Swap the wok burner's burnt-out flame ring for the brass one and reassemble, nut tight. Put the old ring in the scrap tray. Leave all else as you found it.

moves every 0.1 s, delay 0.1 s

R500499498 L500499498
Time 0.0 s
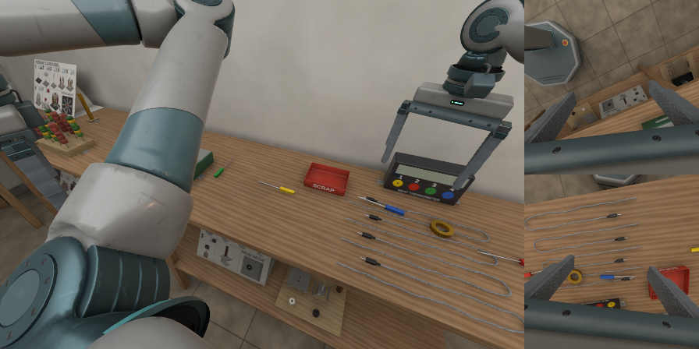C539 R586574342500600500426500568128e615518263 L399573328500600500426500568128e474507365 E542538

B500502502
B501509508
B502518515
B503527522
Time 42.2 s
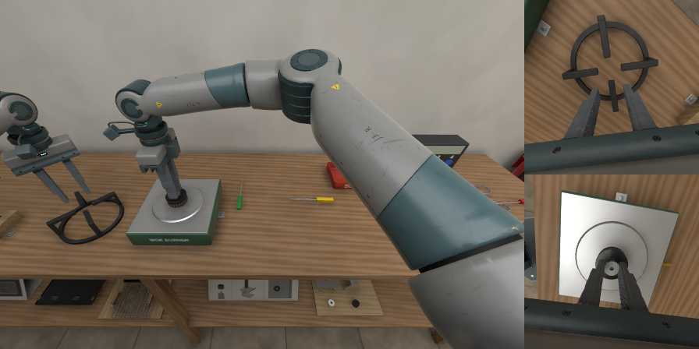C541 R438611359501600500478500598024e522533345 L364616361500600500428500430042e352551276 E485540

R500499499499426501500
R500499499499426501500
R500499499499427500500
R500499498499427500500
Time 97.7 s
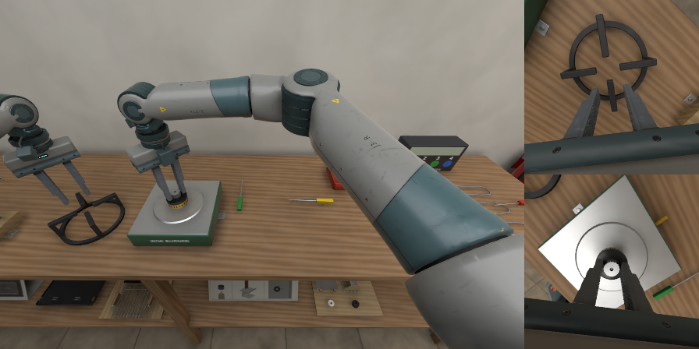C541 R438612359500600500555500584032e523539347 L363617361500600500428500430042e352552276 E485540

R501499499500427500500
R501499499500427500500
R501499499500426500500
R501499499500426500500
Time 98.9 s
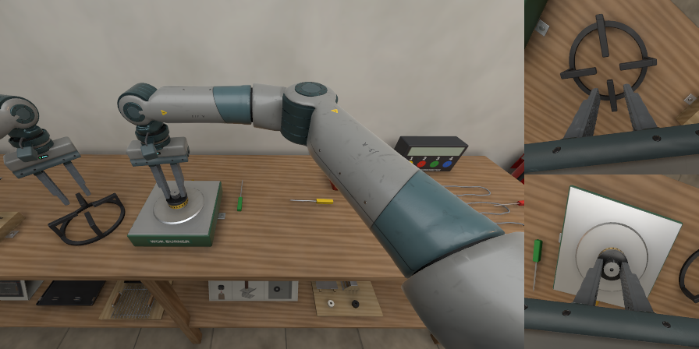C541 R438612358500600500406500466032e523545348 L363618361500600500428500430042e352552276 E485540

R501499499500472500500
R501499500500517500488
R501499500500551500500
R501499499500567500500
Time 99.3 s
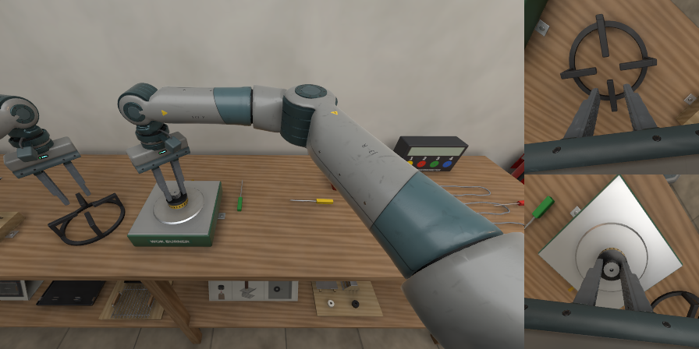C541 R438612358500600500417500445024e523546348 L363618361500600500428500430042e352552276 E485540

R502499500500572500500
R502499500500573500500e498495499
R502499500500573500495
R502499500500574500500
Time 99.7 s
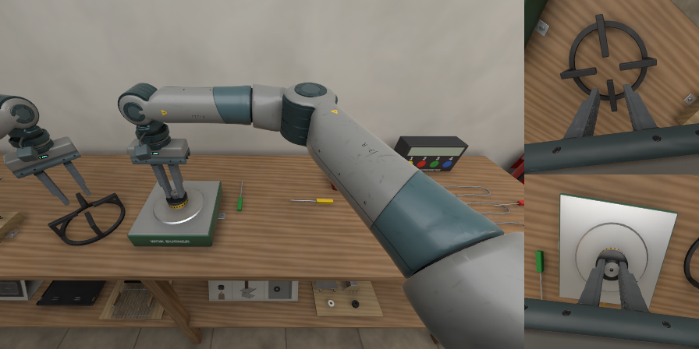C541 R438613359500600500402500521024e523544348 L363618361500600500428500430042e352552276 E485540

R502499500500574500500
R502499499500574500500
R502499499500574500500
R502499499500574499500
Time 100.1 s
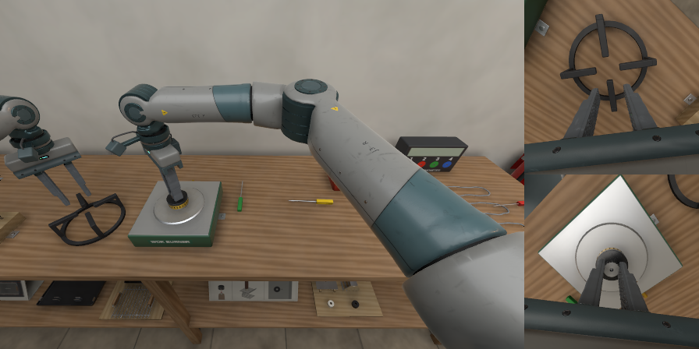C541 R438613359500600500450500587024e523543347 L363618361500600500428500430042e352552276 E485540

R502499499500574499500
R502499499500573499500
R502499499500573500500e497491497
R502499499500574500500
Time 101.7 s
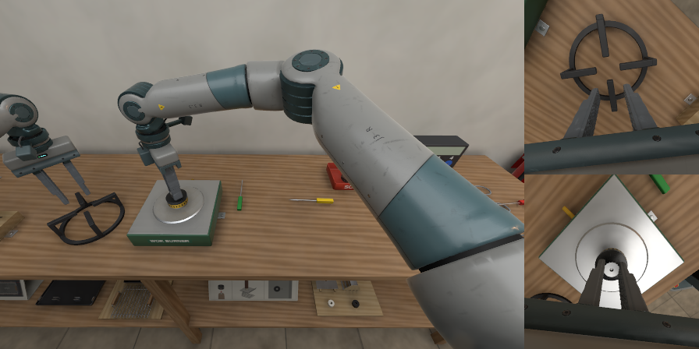C541 R438612359500600500558501419024e523531345 L363617361500600500428500430042e352552276 E485540

hold
hold
R501499499499477500510
R501499499499453500508
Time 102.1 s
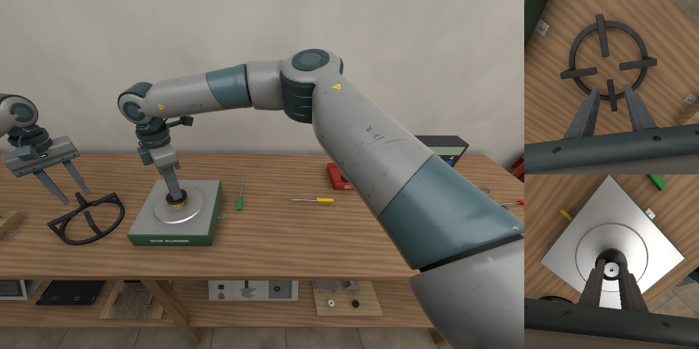C541 R438612359500600501557501418024e522531345 L363617361500600500428500430042e352552276 E485540

R501499499500436500500
R502499499500429500500
R501499499500427500500
R501499499500427500500
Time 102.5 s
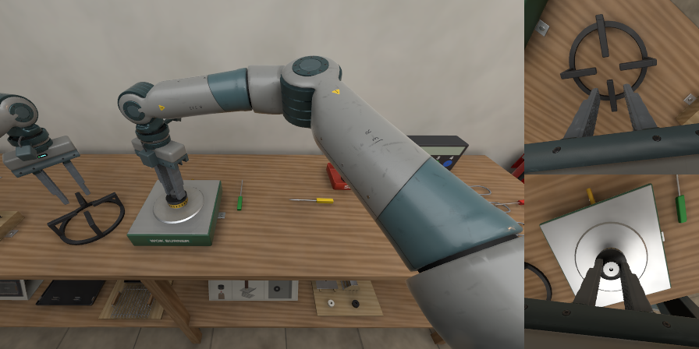C541 R438612358500600500597500474032e523535346 L363617361500600500428500430042e352552276 E485540

R501499499500427500500
R501499499500426501500
R502499500500426501500
R502499500500426501500
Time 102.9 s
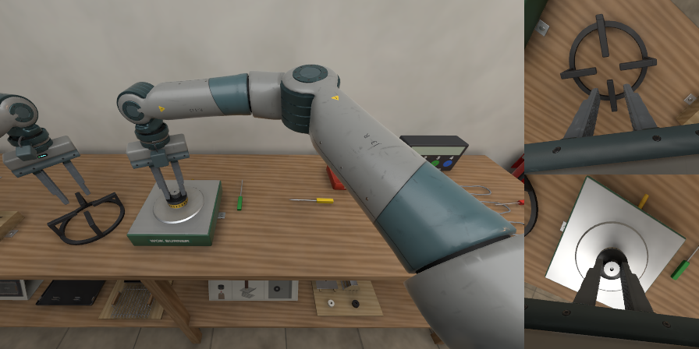C541 R438612358500600500584500554032e523538347 L363617361500600500428500430042e352552276 E485540

R502499499500426500500
R501499499500426500500
R501499499500427500500
R501499499500427500500
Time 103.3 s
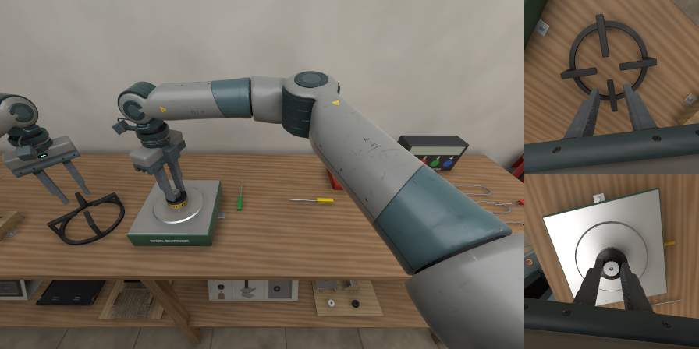C541 R438612359500600500516500599032e523541347 L363617361500600500428500430042e352552276 E485540

R501499499500427500500
R501499499500426500500
R501499499500426500500e498505500
R501499499500426501500
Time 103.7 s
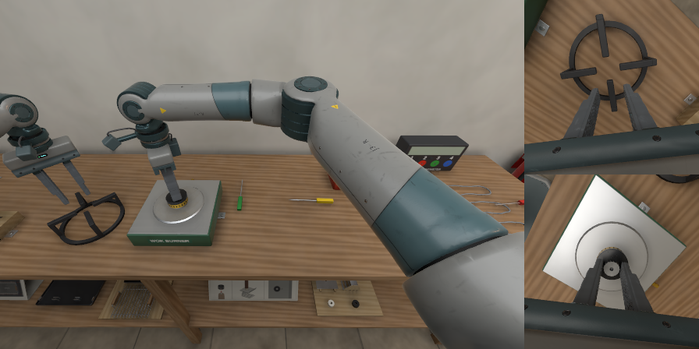C541 R438612359501600500438500579032e523543347 L363617361500600500428500430042e352552276 E485540

R502499499500426501500
R502499499500426500500
R502499499500427500500
R501499499500427500500
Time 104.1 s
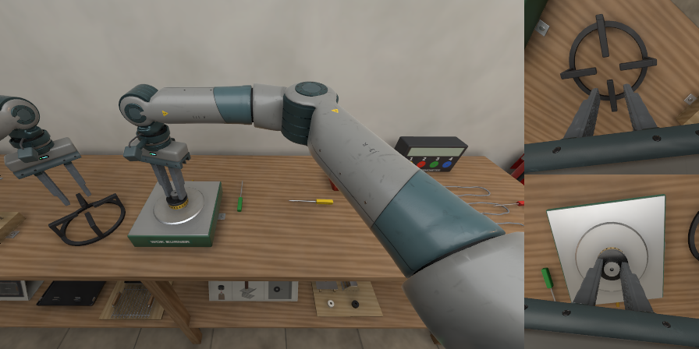C541 R438613359500600500400500506032e523545348 L363618361500600500428500430042e352552276 E485540

R501499499500427500500
R501499500500434500500
R501499500500472500500
R501499499500517500488
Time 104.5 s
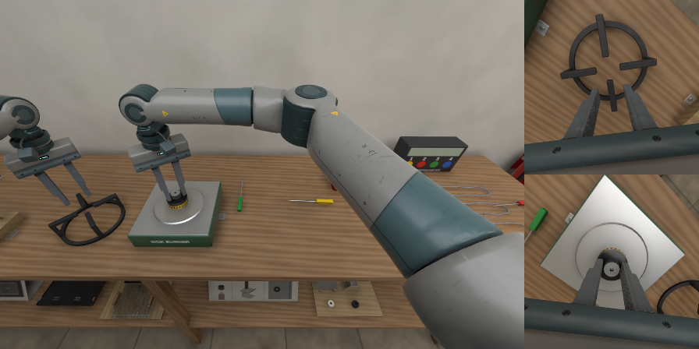C541 R438613359500600500424500435032e523546348 L363618361500600500428500430042e352552276 E485540

R501499499500551500500
R501499499500566500500
R502499499500572500500
R502499499500573500500
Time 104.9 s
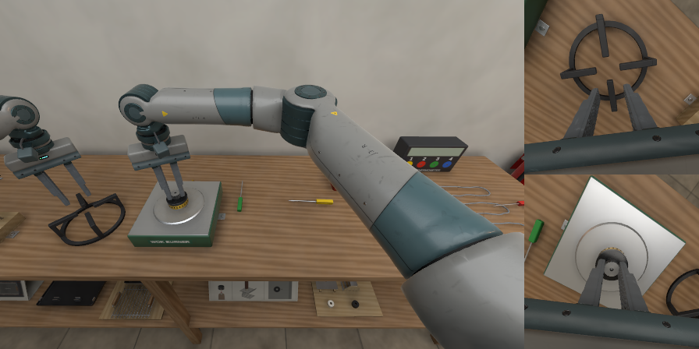C541 R438613359500600500402500480024e523546348 L363618361500600500428500430042e352552276 E485540

R502499499500574500495e497495499
R502499499500574500500
R502499499500574499500
R502499499500574499500
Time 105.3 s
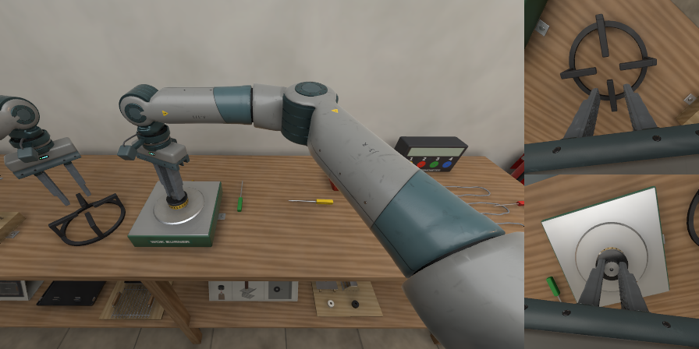C541 R438613359500600500419500559024e523544347 L363618361500600500428500430042e352552276 E485540

R502499499500573499500
R501499499500573500500
R501499499500574500500
R501499499500574500500
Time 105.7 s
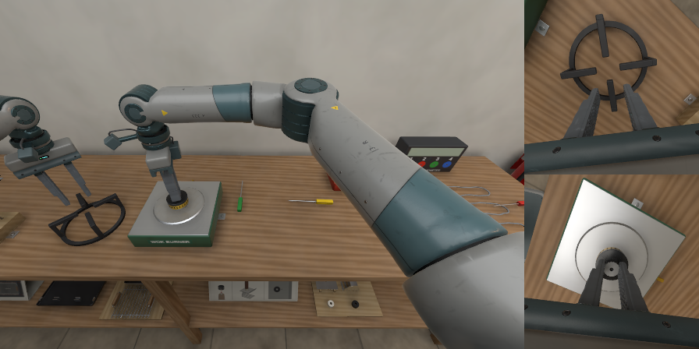C541 R438613359500600500489500599024e523542347 L363618361500600500428500430042e352552276 E485540

R502499499500574500500e496494498
R502499499500574500500
R502499499500574500500
R502499499500574500500
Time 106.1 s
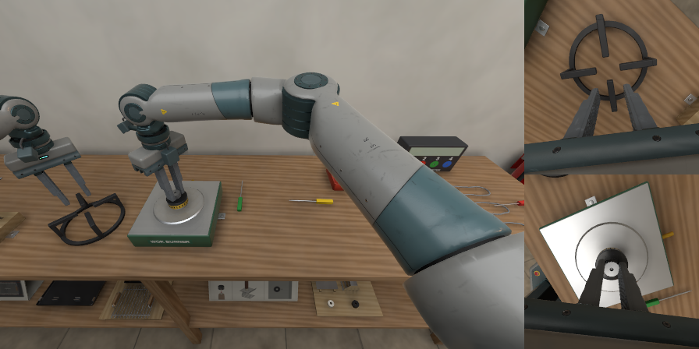C541 R438613359500600500567500574024e523539347 L363618361500600500428500430042e352552276 E485540

R502499499500573500500
R501499499500573500500
R501499499500574500500
R502499499500574500500e495492497
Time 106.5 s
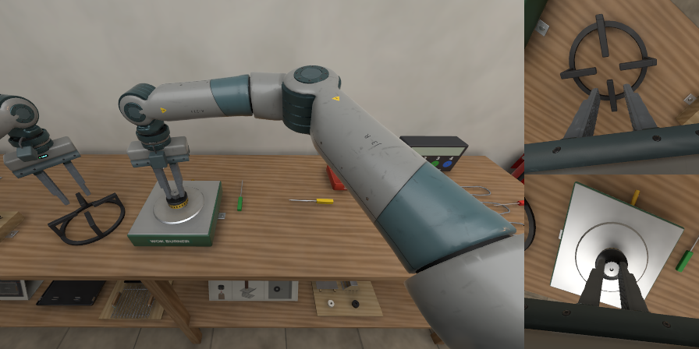C541 R438612359500600500600500500024e523537346 L363617361500600500428500430042e352552276 E485540

R502499499500574500500
R502499499500570500500
R502499499500550500500
R502499499500528500500
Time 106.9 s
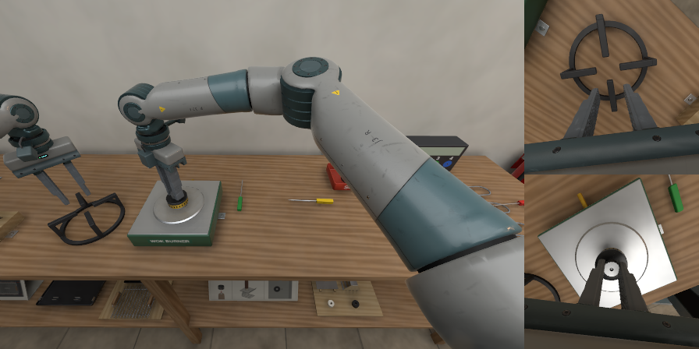C541 R438612359500600500569500428024e523533345 L363617361500600500428500430042e352552276 E485540

hold
hold
hold
hold
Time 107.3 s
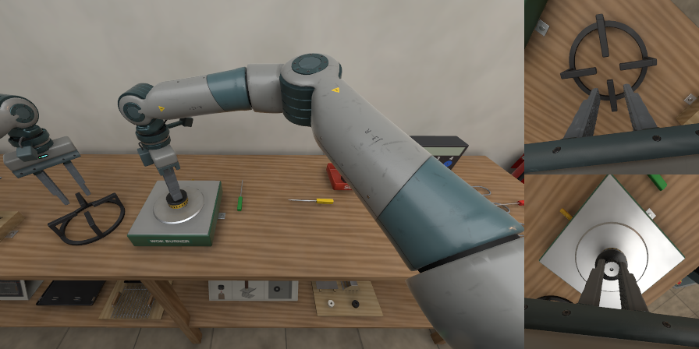C541 R438612359500600500557500418024e522533345 L363617361500600500428500430042e352552276 E485540

R502499499500477500510
R502499499500454500508
R502499499500436500500
R502499499500429500500
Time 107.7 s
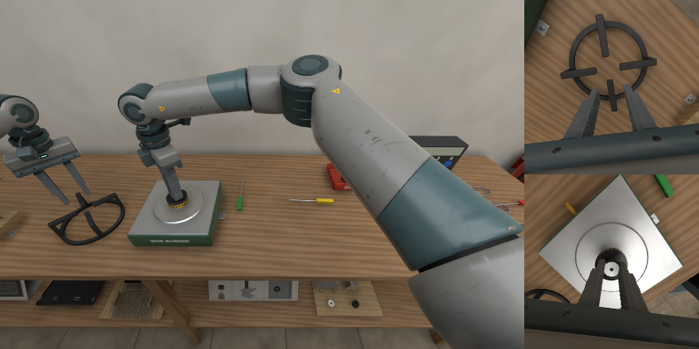C541 R438612359500600500578500438024e523535346 L363617361500600500428500430042e352552276 E485540

R502499499500427500500
R502499499500427500500
R501499499500427500500
R501499500500426500500
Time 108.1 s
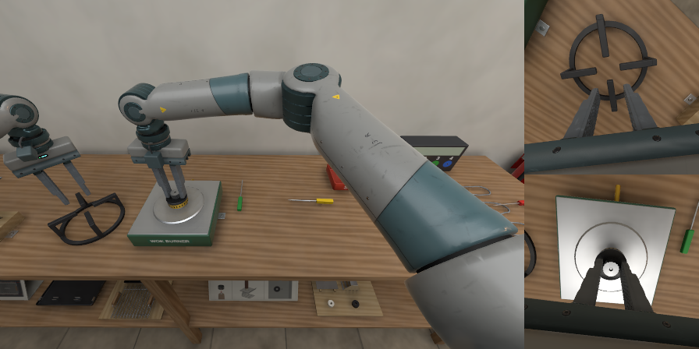C541 R438612359500600500599500515032e523538347 L363617361500600500428500430042e352552276 E485540

R501499499500426500500
R501499499500426500500
R501499499500426500500
R501498499500426500500
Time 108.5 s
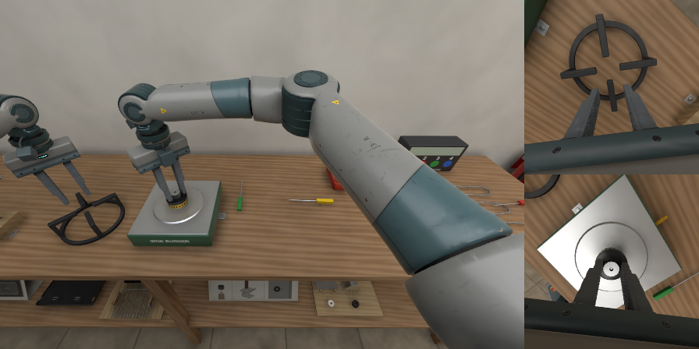C541 R438612359500600500555500583032e523541347 L363617361500600500428500430042e352552276 E485540

R501499499500427500500
R501499499500427500500
R501499499500427500500
R502499499499426500500
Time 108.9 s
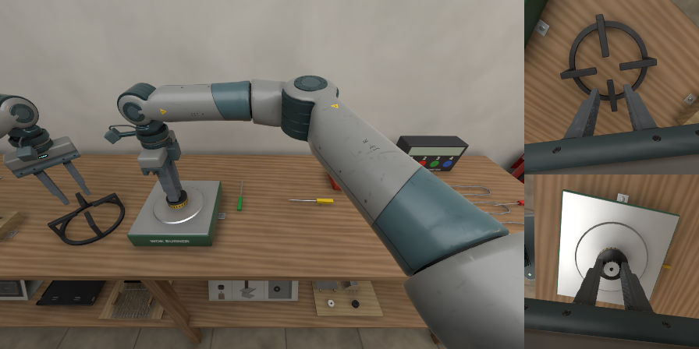C541 R438612359500600500475500597032e523543347 L363617361500600500428500430042e352552276 E485540

R501499499499426500500
R501499500500426500500
R501499499500426500500
R502499499500426500500
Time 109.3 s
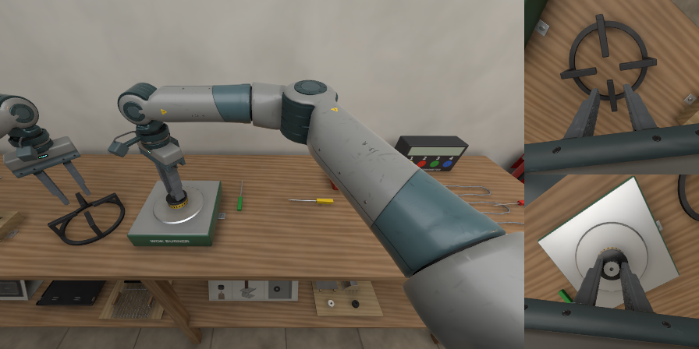C541 R438612359500600500411500546032e523544347 L363617361500600500428500430042e352552276 E485540

R502499499500427500500
R501499499500427500500
R501499499500427500500
R501499499500434500500
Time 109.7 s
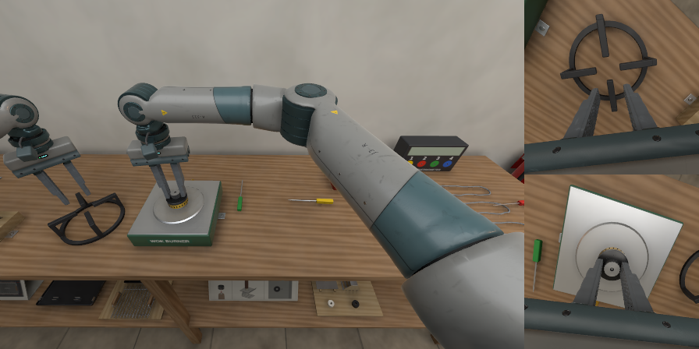C541 R438612359500600500406500466032e523546348 L363617361500600500428500430042e352552276 E485540

R501499499500472500500e498500499
R502499499500517500488
R502499499500551500500
R501499499500566500500
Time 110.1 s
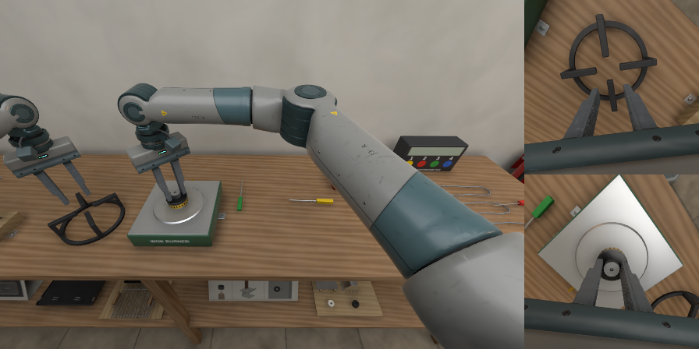C541 R438613359500600500417500445025e523546347 L363617361500600500428500430042e352552276 E485540

R502499500500572500500
R502499500500573500500
R502499499500574500493
R502499499500574500504
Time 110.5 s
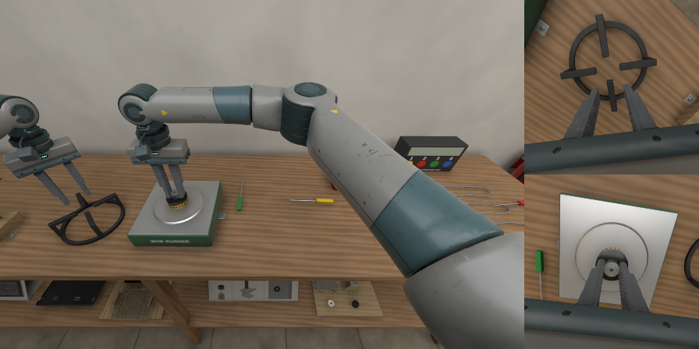C541 R438613359500600500402500521025e523545348 L363618361500600500428500430042e352552276 E485540

R502499499501574500500
R502499499500574500500
R502499499500573500500
R502499499500573500500e496493498
